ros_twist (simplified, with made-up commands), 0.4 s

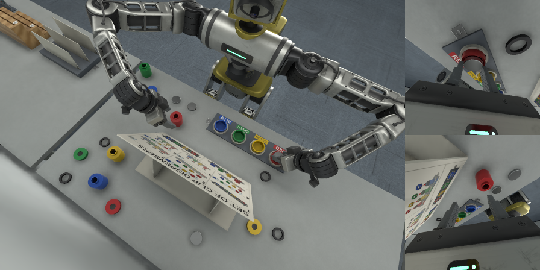R 375 -109 134, -34 28 -90, -64 -77 0, 66. L 242 323 47, -28 -34 -90, 77 -63 0, 40. Base. Camera 611 156 744, -36 -19 -91, -53 85 4

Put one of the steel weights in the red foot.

right_twist: {linear: {x: 0.000, y: 0.000, z: 0.000}, angular: {x: 0.00, y: 0.00, z: 0.00}}
right_gripper: {position: 0.066}
left_twist: {linear: {x: 0.000, y: -0.001, z: -0.006}, angular: {x: 0.00, y: 0.00, z: 0.00}}
left_gripper: {position: 0.030}
cmd_vel: {linear: {x: 0.000, y: 0.000}, angular: {z: 0.000}}
